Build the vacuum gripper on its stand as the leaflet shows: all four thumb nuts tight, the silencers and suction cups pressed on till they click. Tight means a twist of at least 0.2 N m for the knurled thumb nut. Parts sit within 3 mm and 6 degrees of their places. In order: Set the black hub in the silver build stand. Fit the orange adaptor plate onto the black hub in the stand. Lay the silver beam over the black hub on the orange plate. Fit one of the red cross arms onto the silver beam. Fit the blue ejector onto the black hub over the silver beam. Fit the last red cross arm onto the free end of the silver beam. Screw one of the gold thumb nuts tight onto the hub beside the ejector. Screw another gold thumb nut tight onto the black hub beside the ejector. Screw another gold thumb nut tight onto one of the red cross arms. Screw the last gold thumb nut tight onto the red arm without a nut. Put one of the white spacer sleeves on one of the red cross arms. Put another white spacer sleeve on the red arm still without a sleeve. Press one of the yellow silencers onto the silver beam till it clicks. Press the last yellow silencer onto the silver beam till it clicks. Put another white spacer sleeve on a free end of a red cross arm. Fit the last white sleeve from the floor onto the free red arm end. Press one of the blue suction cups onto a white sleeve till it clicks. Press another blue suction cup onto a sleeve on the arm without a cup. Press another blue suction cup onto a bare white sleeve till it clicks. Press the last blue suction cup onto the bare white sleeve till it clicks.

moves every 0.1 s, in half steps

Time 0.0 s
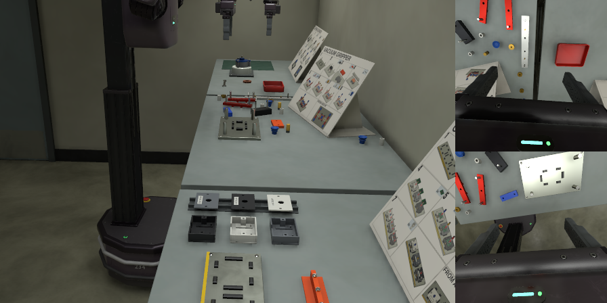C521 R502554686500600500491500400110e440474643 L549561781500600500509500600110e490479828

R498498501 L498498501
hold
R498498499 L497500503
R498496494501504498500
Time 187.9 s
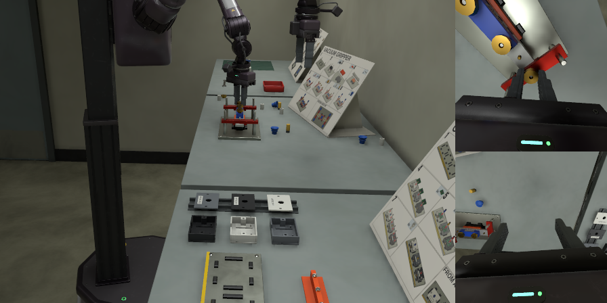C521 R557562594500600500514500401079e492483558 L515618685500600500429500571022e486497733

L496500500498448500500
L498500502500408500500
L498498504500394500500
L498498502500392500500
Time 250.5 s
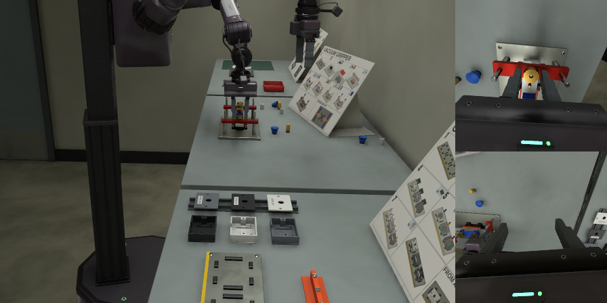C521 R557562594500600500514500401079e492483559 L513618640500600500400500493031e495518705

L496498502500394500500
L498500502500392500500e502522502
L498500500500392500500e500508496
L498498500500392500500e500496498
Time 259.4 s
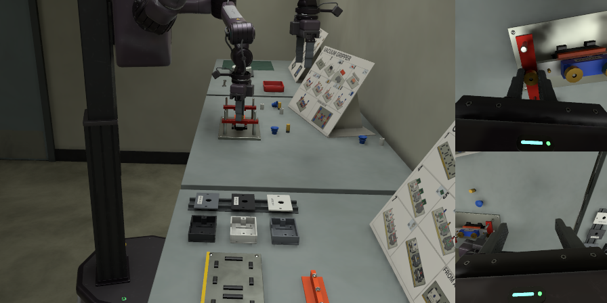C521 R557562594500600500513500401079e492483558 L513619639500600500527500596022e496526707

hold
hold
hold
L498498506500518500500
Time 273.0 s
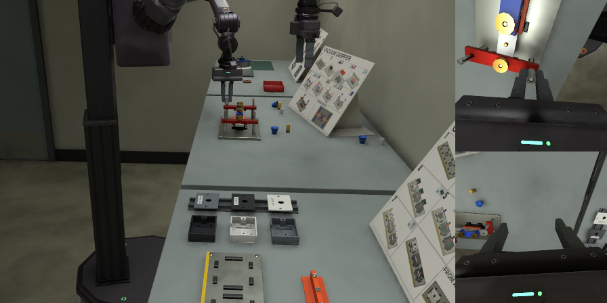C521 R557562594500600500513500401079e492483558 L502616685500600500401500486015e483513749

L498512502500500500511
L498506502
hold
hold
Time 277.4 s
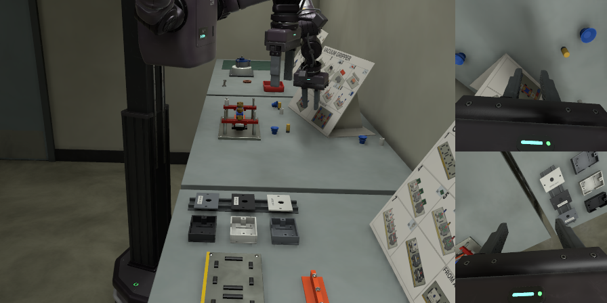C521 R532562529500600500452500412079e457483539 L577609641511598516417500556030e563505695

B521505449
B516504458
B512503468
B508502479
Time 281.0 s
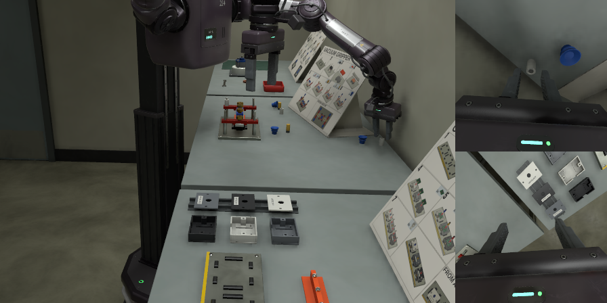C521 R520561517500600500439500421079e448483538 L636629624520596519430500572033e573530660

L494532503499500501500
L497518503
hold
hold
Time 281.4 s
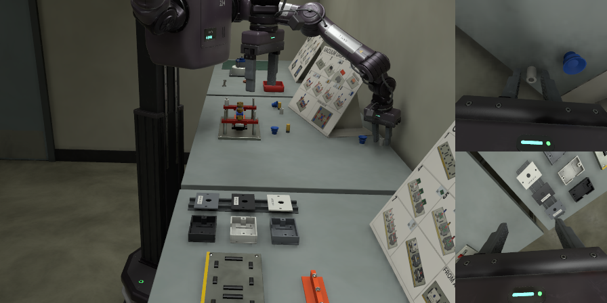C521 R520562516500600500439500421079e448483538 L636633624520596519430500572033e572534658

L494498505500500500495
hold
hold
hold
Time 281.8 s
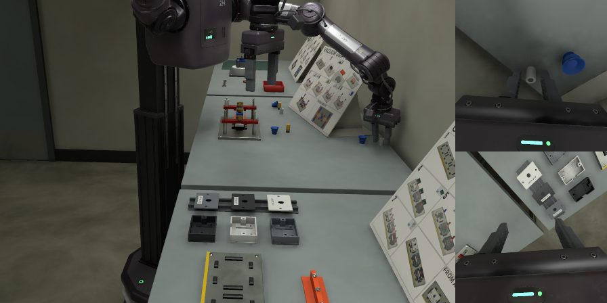C521 R520561516500600500439500421079e448483538 L635633624519596519430500572032e572534658

hold
L497498506499500499495
hold
L497496506500500500495
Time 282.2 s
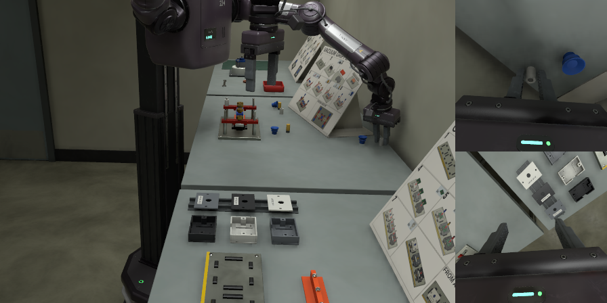C521 R520562516500600500439500421079e448483538 L635633624520596519430501572018e572533659

hold
L498498504500500500495
hold
L496498504500500500495
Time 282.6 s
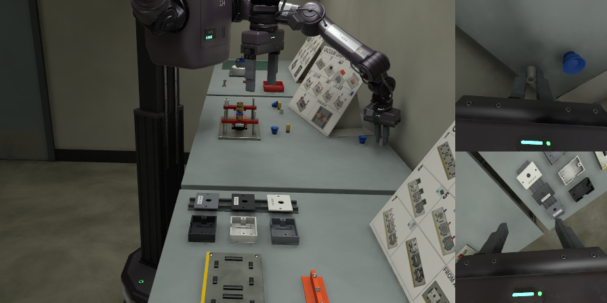C521 R520562516500600500439500421079e448483538 L636633624520596519430500572015e572534658

hold
hold
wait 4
L495498507
hold
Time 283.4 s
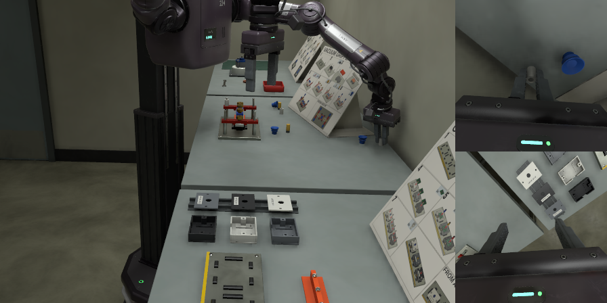C521 R520562516500600500439500421079e448483538 L635633624520596519430500572015e572533658

L495498507
hold
hold
L497474506
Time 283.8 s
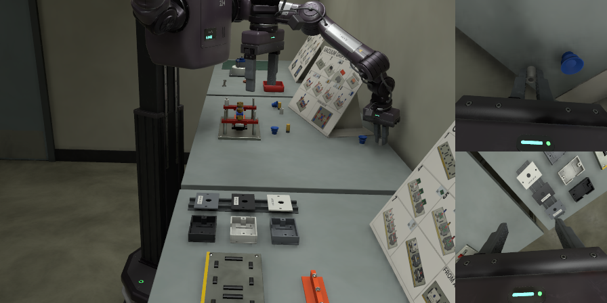C521 R520562516500600500439500421079e448483538 L635632624520596519430500572015e572533659

L497452506
L497444506
L494448505
L488460505
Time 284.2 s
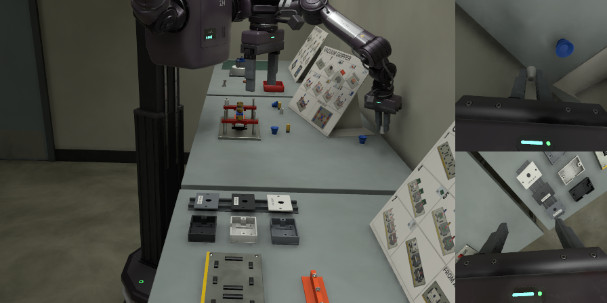C521 R520561516500600500439500421079e448483538 L635621625520596519430500572015e574524662

L479476503
L459484499500498500500
L437484495
L415484493
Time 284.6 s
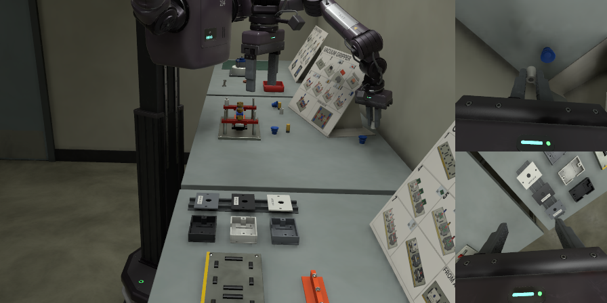C521 R520562516500600500439500421079e448483538 L624617623520596519430501571015e576518667

L400482491499498501500
L394482490
L394484490501498501500
L394484488501498501500
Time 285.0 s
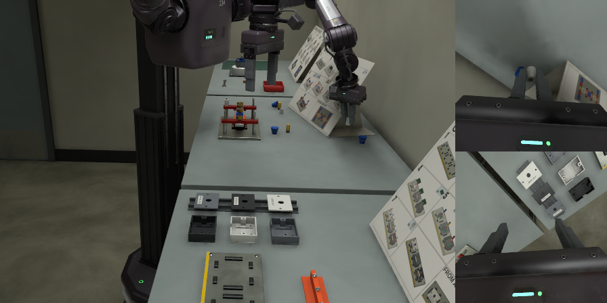C521 R520561516500600500439500421079e448483538 L601613620520596519429501570015e577512672

L394486488e487474480
L403486491500498500500e482468471
L413488493e480468472
L434490495500498503500e484480477
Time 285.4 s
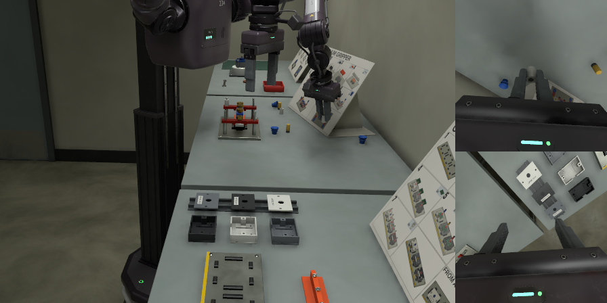C521 R520562516500600500439500421079e448483538 L581611618520596519428501570015e573505668

L455494498e491492484
L479496500
L494498503
hold
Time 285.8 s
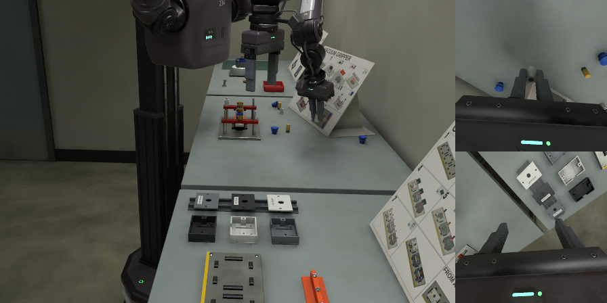C521 R520562516500600500439500421079e448483538 L577610617518596520428500569015e572504666

hold
hold
hold
L500500503
L501500501
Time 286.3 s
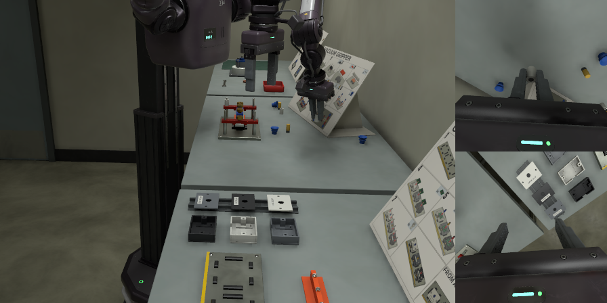C521 R520562516500600500439500421079e448483538 L577610617518596520428500569015e572504666

hold
hold
hold
B499499503
B494497513
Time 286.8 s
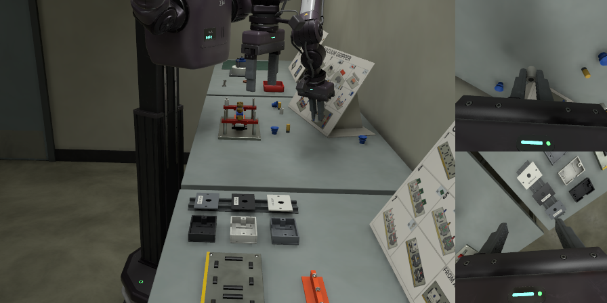C521 R521562517500600500440500420079e448483538 L577610618518596520427500569015e572504666

B488494528
B483491542
L495496504499500498500 B478489553
B474487561
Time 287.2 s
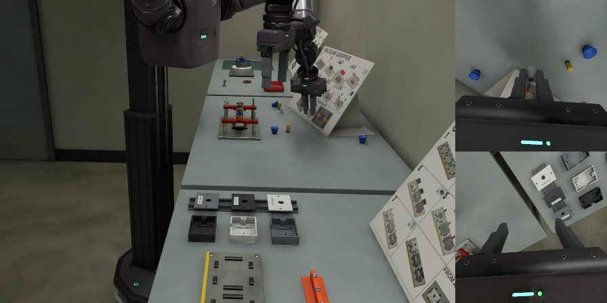C521 R530561527500600500451500413079e454483538 L572610635516596522418500558015e562504680

L498500504 B472485567
B471484571
B471484571
B473485567
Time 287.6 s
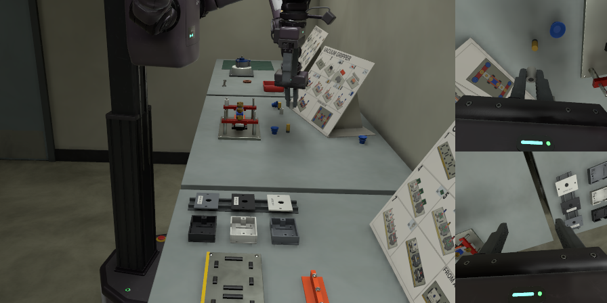C521 R542561545500600500471500404079e466483539 L559610659511596525408500539015e540504701

B475486561
B479489552
B483491541
B489494528
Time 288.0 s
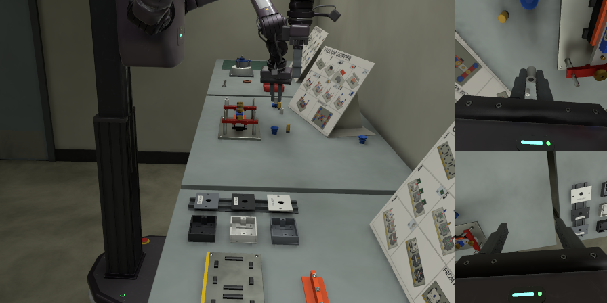C521 R547561558500600500486500401079e474483542 L547610674507596526403500525015e521504713

B495497513
hold
hold
hold
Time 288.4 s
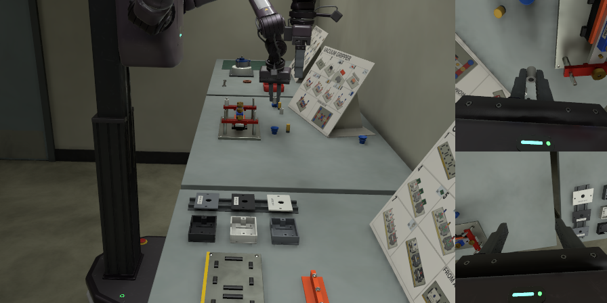C521 R549562559500600500487500401079e475483542 L547611675506596526403500524015e518504715

hold
L478494492
L461490480500498500500
L447488464e497482466
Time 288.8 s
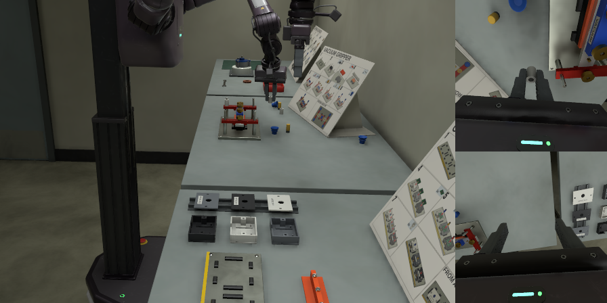C521 R548561560500600500487500401079e475483542 L541609672506596526403500523015e518504714

L435486453500498500500e495476456
L423486447e492474451
L421486445e490478445
L420484443e490482445
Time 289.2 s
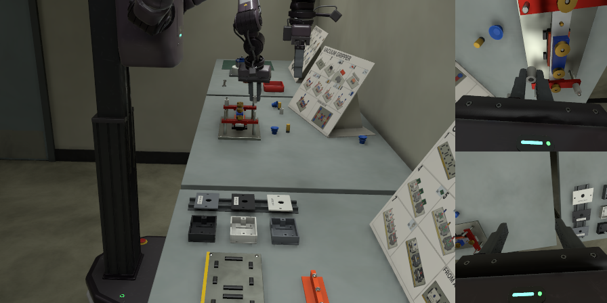C521 R548562559500600500487500401079e475483542 L525606659507596527403500522015e516498703

L418486444498498502500e483478440
L420488443e483484438
L421490445500498500500
L428494450
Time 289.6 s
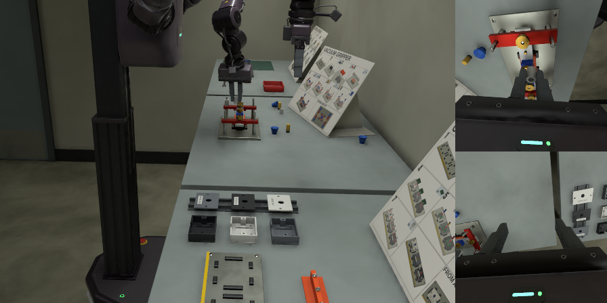C521 R548561559500600500487500401079e475483542 L508604646506596527402500521015e513495690

L438498458
L454502469
L472506482
L486506493
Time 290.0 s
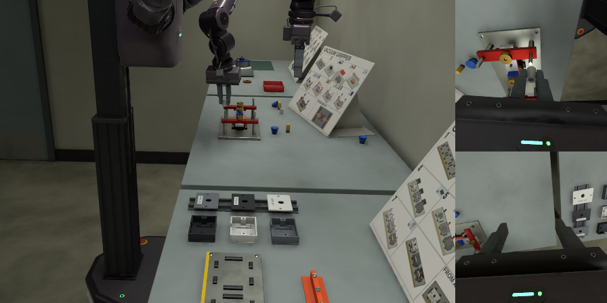C521 R548562559500600500487500401079e475483542 L499605640506596527402500521015e511497682

L496502499
hold
hold
L500508502500500500490
L503516503
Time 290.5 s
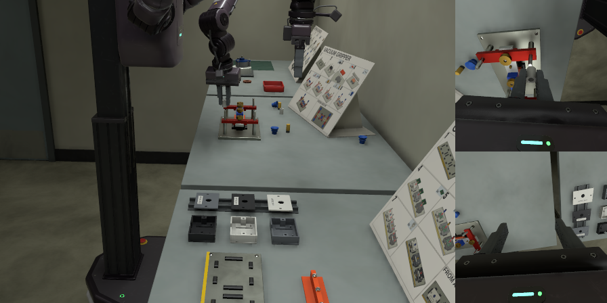C521 R548561559500600500487500401079e475483542 L500606640506596527402500521015e511498681

L501516504
L500512502
L498510502
L498510502
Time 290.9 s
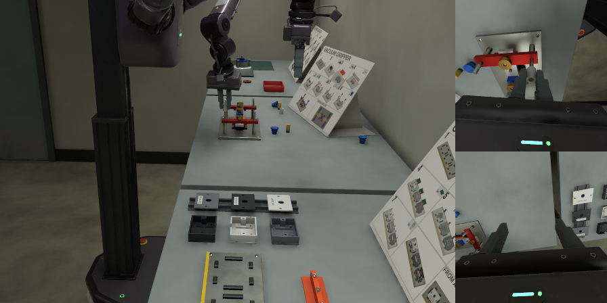C521 R548562559500600500487500401079e475483542 L500609640506596527402500521014e512500680

hold
hold
hold
L498512502
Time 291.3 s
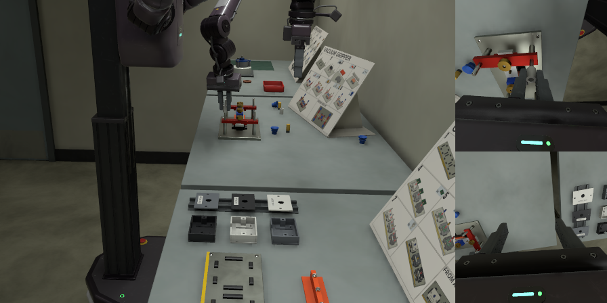C521 R548562559500600500487500401079e475483542 L500610640506596527402500521014e512500680

L498524502
L496526501
L496522501
L498516502
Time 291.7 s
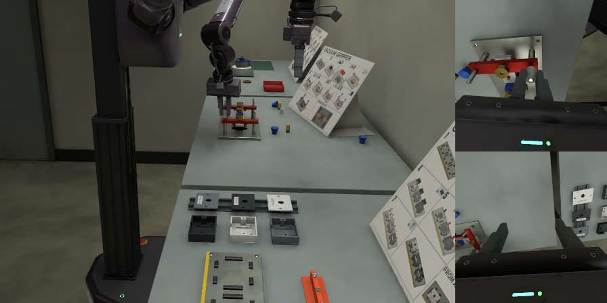C521 R548562559500600500487500401079e475483542 L500615640506596527402500521014e512504678

L498512502498500500511
hold
hold
hold
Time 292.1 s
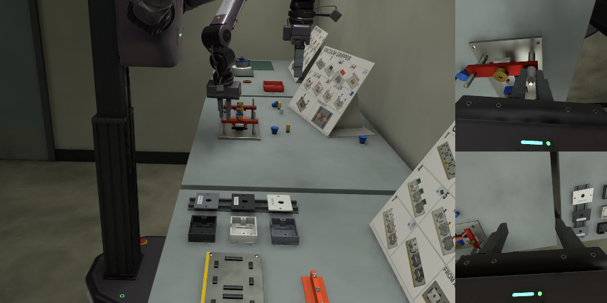C521 R548561559500600500487500401079e475483542 L500617640506596526402500521014e513504678

hold
hold
hold
hold
L497480503
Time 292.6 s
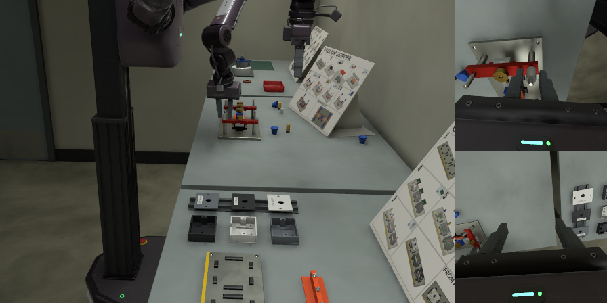C521 R548562559500600500487500401079e475483542 L500617640505596526402500521025e513505678

L498464502
L503462503
L508468507
L526474509496502501500
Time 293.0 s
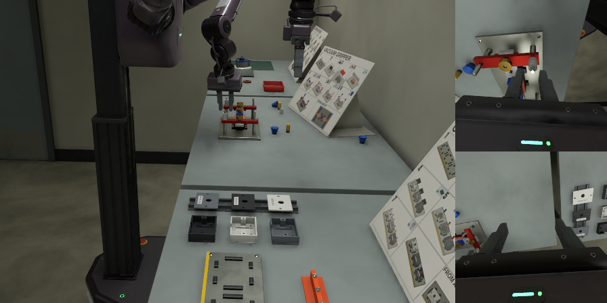C521 R548561559500600500487500401079e475483542 L501609640506596526402500521025e512500681

L548480516490502502503
L566486523486502503500
L581492526482502504505
L589504524480502504500
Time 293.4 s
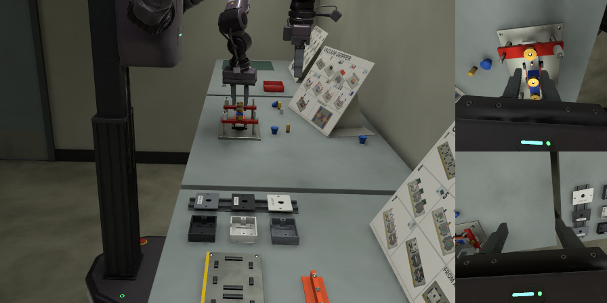C521 R548562559500600500487500401079e475483542 L516606644504599516403500523030e515497695

L589516524482502504500
L589520522486504503500e508512539
L591518522488504501500
L591518524492502500500
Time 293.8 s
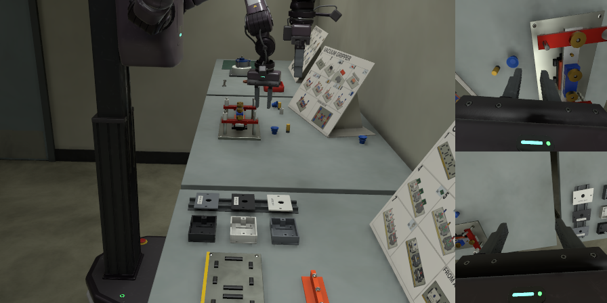C521 R548562559500600500487500401079e475483542 L536611649501600505403500525030e517499706

L589520524492502502500
L581520524
L568520520494502499500
L546522513e511540502
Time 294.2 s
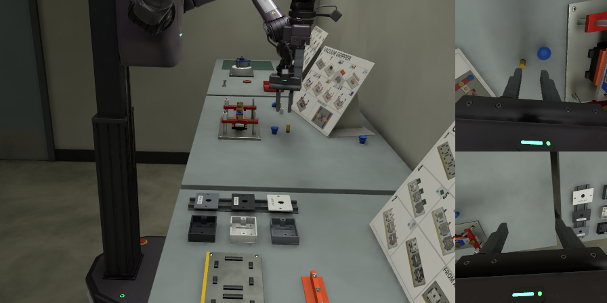C521 R548562559500600500487500401079e475483542 L555615653500600500404500527030e519505707

L524520509e510538500
L509512504
L500502502
L497500503500500500500
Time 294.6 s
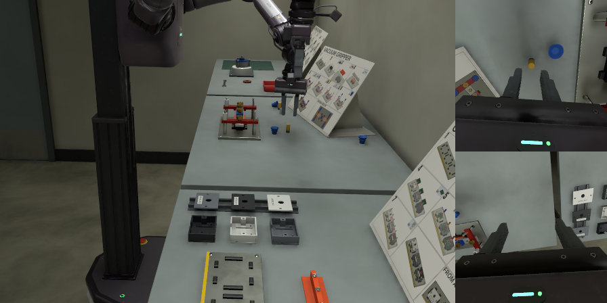C521 R548561559500600500487500401079e475483542 L558619654500600500404500527030e520509707

L498498502
hold
L498502502
L496518501
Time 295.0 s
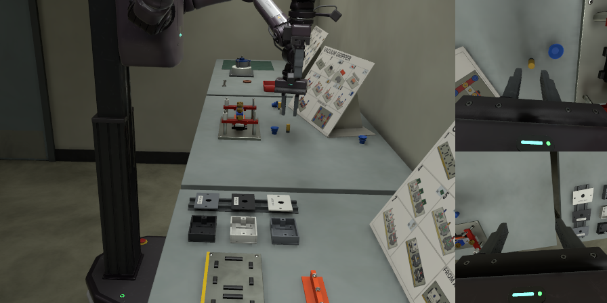C521 R548562559500600500487500401079e475483542 L558619654500600500404500527030e520509707

L496534501e507534492
L498542500e507544496
L498542502e507544492
L498538502
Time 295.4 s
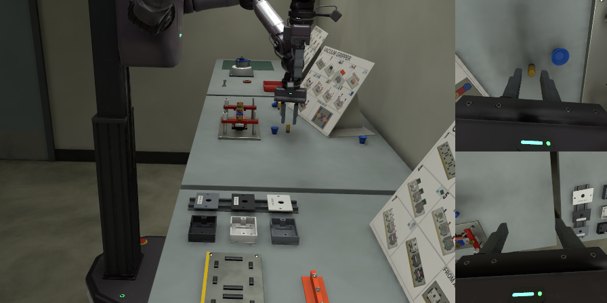C521 R548561559500600500487500401079e475483542 L558628654500600500404500527030e521517706

L498532502
L497518503
hold
hold
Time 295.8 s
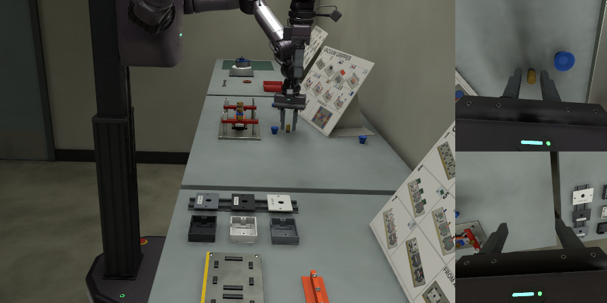C521 R548562559500600500487500401079e475483542 L558632654500600500404500527030e522520705

L498498502500500500470
hold
hold
L496498501
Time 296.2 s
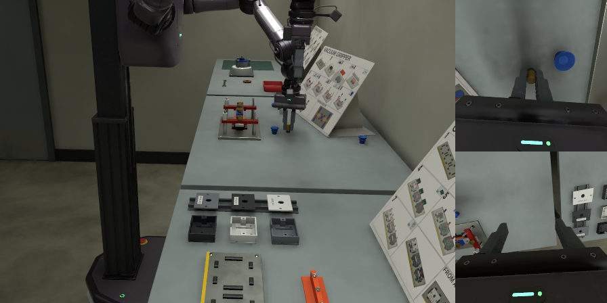C521 R548562559500600500487500401079e475483542 L558632654500600500404500527013e522520705

hold
hold
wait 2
L498476502
L498452502
